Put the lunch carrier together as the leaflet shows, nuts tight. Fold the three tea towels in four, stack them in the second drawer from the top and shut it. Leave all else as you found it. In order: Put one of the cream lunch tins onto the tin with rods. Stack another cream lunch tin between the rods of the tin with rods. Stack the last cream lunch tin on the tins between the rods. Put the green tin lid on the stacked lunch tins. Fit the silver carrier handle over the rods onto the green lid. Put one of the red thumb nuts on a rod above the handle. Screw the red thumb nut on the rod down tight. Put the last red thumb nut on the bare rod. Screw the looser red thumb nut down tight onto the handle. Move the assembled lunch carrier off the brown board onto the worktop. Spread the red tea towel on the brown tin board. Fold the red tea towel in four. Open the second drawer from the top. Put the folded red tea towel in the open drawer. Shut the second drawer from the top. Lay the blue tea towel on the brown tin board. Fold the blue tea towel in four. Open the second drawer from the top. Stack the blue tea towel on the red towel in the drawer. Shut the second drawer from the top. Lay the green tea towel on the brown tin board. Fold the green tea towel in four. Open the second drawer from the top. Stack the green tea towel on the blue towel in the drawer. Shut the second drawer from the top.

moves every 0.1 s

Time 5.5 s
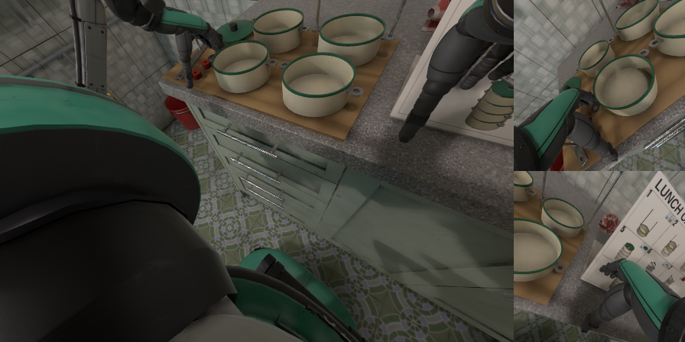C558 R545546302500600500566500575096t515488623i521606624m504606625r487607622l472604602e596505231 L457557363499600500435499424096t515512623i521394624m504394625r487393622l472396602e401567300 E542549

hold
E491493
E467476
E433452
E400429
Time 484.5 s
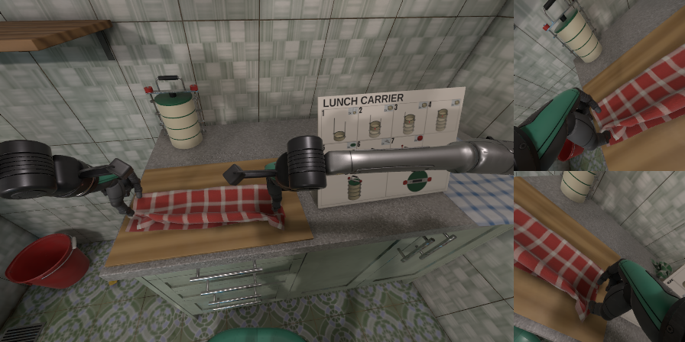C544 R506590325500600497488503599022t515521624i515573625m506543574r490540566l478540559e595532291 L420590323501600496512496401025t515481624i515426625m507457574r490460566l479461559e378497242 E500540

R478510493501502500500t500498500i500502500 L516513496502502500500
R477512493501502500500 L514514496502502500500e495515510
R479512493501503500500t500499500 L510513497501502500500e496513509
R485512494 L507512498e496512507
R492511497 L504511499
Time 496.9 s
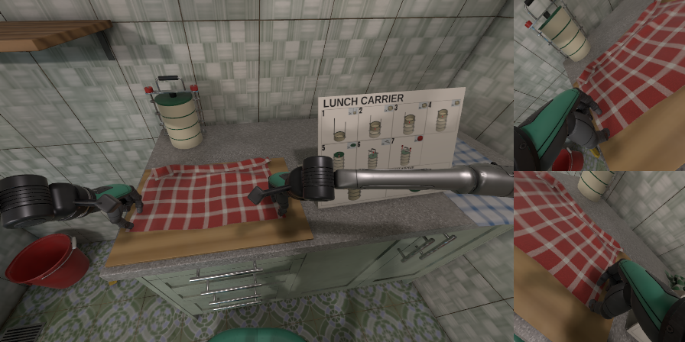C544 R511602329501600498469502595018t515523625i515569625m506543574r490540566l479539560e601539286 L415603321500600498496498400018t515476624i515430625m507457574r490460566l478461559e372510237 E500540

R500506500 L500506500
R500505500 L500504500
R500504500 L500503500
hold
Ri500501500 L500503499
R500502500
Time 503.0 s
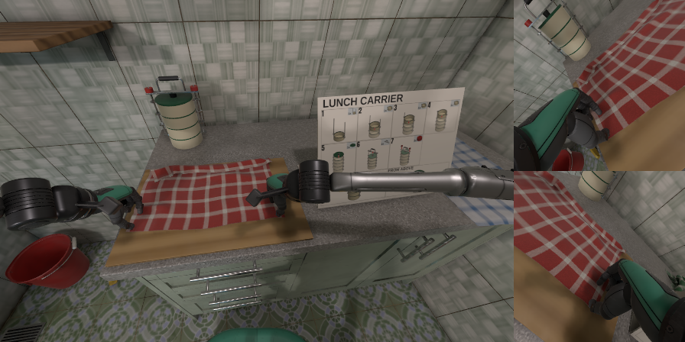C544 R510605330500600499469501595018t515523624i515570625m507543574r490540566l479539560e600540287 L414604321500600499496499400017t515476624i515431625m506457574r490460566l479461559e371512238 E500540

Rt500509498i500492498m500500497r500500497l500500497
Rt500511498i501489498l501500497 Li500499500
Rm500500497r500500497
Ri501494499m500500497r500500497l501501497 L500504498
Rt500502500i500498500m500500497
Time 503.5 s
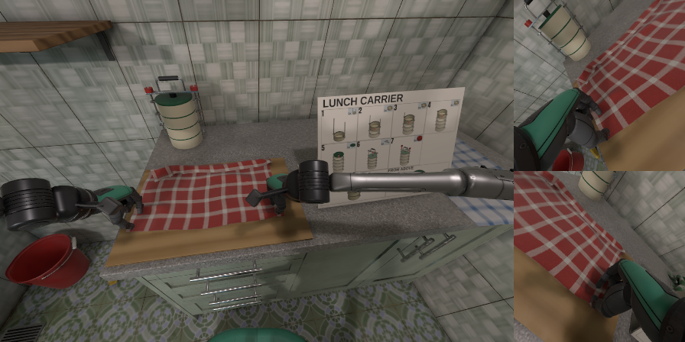C544 R510605330501600499469501595006t515532623i516563624m507543570r490540562l479540556e600540287 L414604321500600499496499400017t515476624i515431625m506457574r490460566l479461559e371512238 E500540

Rt500500501i500500501m500500497r500500497
Ri500500501l500500498 Lt501499500
Rt500499501i500501501r500501500l500500499 Lt501495499i501503499
Rt500496501i500503501m499500502r500500503l500500502 Lt501488498i501511498m500500497r500500498l500500498
Rt500494501i499505501m500498504r500500504l500499504 Lt502482495i503518495r500500497
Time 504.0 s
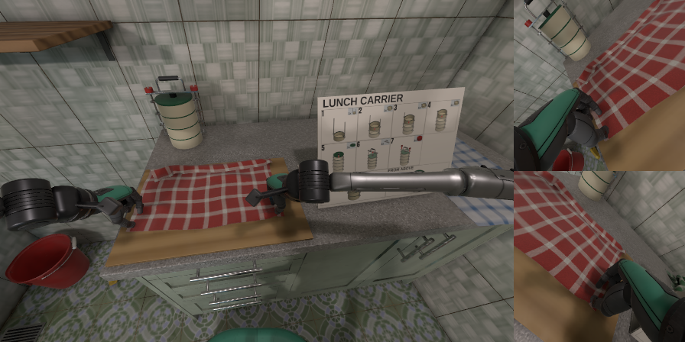C544 R510605330501600499469501595007t515531624i516563625m506543568r490540561l479540555e600540287 L414604321500600499496499400009t516469623i515433624m506457573r490460565l479461558e371512237 E500540

Rm500498504r500499503l500499503 Lt501483495i502519495m500500497l500500497
Rt500493501i499506501m500499503r500500502 Lt499509502i499496501m500500503r500500501l500500502
Rt500493501i499507501r500500502l500500502 Li498486504m500500502l500500502
Rt500493501i499508501m500501501 Lt499518505i498483505m500500502
Rt500493501m500501501 Lt499515503i498485504m500500501
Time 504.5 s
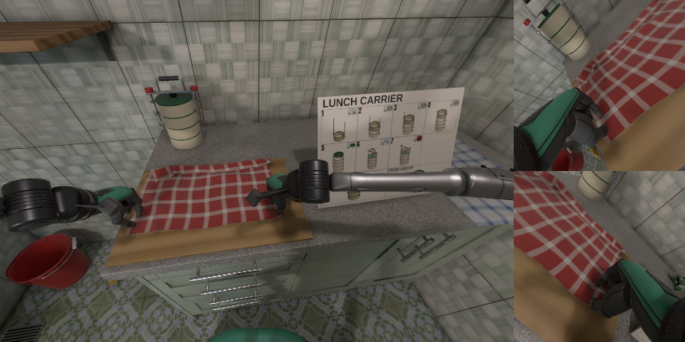C544 R510605330501600499469501595012t515527624i515566625m507542572r490540565l478539559e599540288 L414605321500600498496498400008t515470624i516438624m506457573r490460566l479461559e371512238 E500540

Ri499507501m500501501r500501501l501500501 Lt499512502i498486503
Rm500501501 Lt499511501i498486502
R500500501i499506501m500501501 L500501501i498485502
Rt500495500m500501501 Li498485502
Rt499497500 L499501502t500501500i498486501
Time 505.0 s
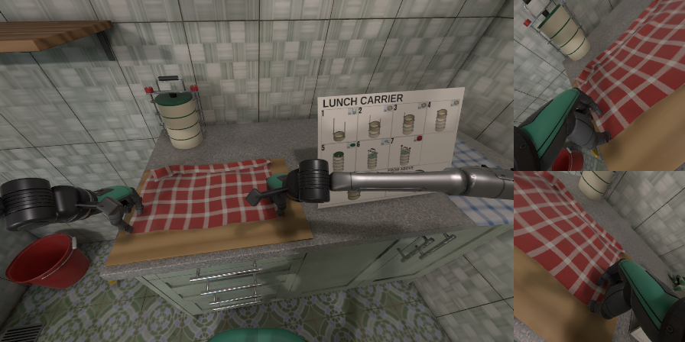C544 R510604330501600498469502595020t515522625i515570626m507543574r490540566l479539559e600540287 L414604321500600498496498400022t514482625i515432625m506457574r490460566l479461559e371512238 E500540

Rt500502499 Lt500495499i498488501
Rt500504500i499502500 Lt501493499
Ri500499500
Rt500507499i501492499m500500499r500500499l500500499 Lt501498500i500498500
R500502501t500501500i500498500m499500500r499500500l500500501 L500503501t500494499i501508499m500500499r500499499l500500499
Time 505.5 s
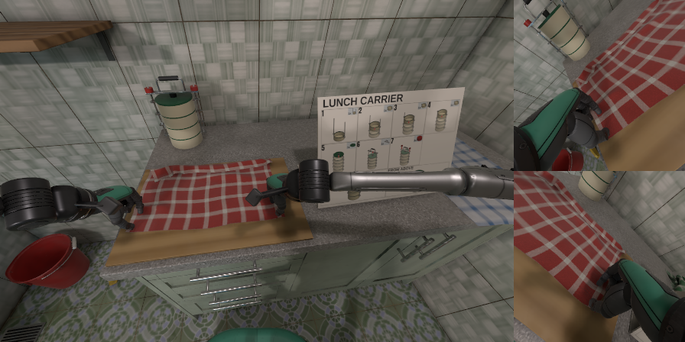C544 R510604330501600499469502595016t515526625i515570626m507544574r490540566l479539559e600540287 L414604321500600498496498400018t515475624i515429626m506457574r490460566l479461559e371512238 E500540

R500503501t500501500i500497500 L500504500t500501500i500502500m500499500r500499501l500500501
R500503500500500500500t500504499i500495499l500501500 L500504499t500494499i501508499m500500499r500499500l500500499
Rt501510498i501491498m500500497r500500497l500500497 Lt500501501i500502500m500500501r500500501l500500501
Ri501491498l501500497 Lt500495499i501507498m500500499r499500500l500500499
Rt500506499i501493499l501500497 Lt501487497i502517496m500500497r499500497l500500498
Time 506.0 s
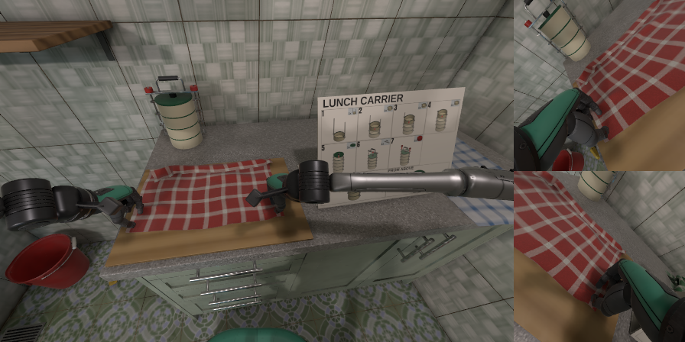C544 R510605330500600499469501595003t516535623i516562624m506543571r490540563l479539557e600540287 L414604321500600499496499400012t515471624i515432625m506457573r490460566l478461559e371512237 E500540

Rt499500500i500497499m500500497r500500497l501501498 L500504498t500499500i500502500m500500501r499500500l501500500
Ri500499500m500500497l500500498 Lt500498500i501505500m499500500r500500499l501500500
Rt500498501r500501498l500501498 Lt499509502i499496501m500500502r500500502l500500502
Rt500498501i500500501 Lt500504501i500498501
Rt500497501m500500501r500501501l500500501 Lt500499500i500502500
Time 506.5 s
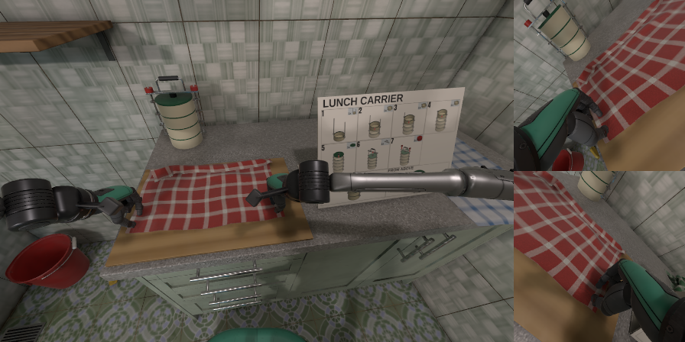C544 R510605330500600499470501595004t515534623i516562625m506543568r490541561l479541555e600540287 L414604321500600499496499400009t515470624i515435625m507457574r490460566l478461560e371512238 E500540

Rt500496501i500501500m500501503r500500502l501499503 Lt501492499i501507499m500500498r500500497l501500498
Rt500495501i500502500m500501504r500499505 Lt501490498i501509498m500500497
Ri500503500m500501504l500499503 Lt500494498i501507498m500500497
Rt499495501i499503501r500500502 Lt499507502i500498501m500500502r500500502l500500502
Ri499504501m500500502r500500501l500500502 Lt499510502m500500502r500500502l500500502
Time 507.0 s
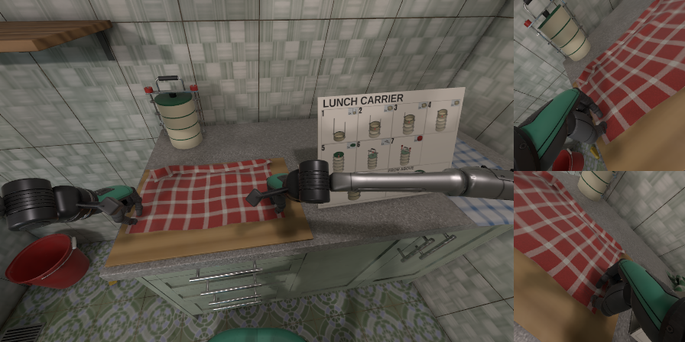C544 R510605330500600499470501595007t515532624i516563625m506544572r490540565l478539559e600540287 L414604321500600499496499400003t515466623i515438625m507457572r490460565l479461558e371513237 E500540

Rt500499500i500501500m500499502 Lt500503501i500499500m500500503r500500502
Rt500505499i500496499m500499500r500500499l501500500 Lt501493499i501506499m500499499r500500499l500500499
Rt501510498i501491498m500500497r500500497l501500497 Lt501491498i501508498m500500497r500500497l501500497
Rt501512497i502489497m500500497 Lt500492498
Rt502517494i503484494m500500497r500500497 Lt501490497i502513496m500500497r500500497l501499497
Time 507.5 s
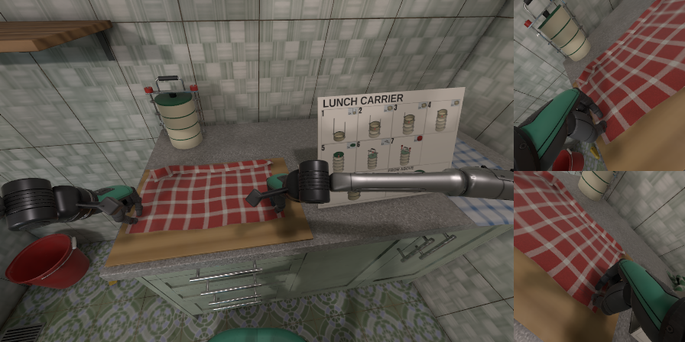C544 R510605330501600499469501595000t516538622i517556623m506544571r490540563l479539557e600540287 L414604321500600499496499400000t516460622i515438625m507457570r490460563l479461557e371512237 E500540

Rt502517494i502487495m500500497r500500497l500500498 Lm500500497r500500497
Rt502521491i503481491m500500497l500500498 Lt499504502i499495501m499500504r500500504l500501503
Rt504525487i505477487m500500497r500500497l500500498 Lt499505503l500501504
Rt504526486i505475486m500500497r500500497l501501498 Lt499504503
Rt505526485m500500497l501501498 Lt500501502
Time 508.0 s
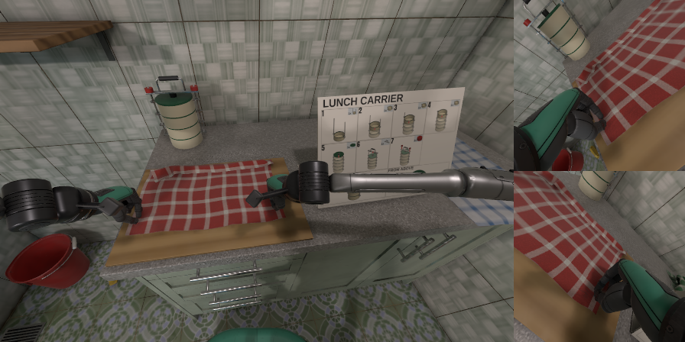C544 R510605330501600499469501595000t514544621i517552622m506544566r490540559l479540554e600541287 L414605321500600498496498400000t515458623i516441624m506457574r490460566l479461559e371512238 E500540

Rt505526485i505474485m500500497r500501498l500501498 L500503500500500500500t500500501
Rt506527485l500501498 Lt500499501
Ri506473484m500501498r500501499 Lt500497501
Ri505473484r499501499l500501499
Rt506527485 Lt500497500
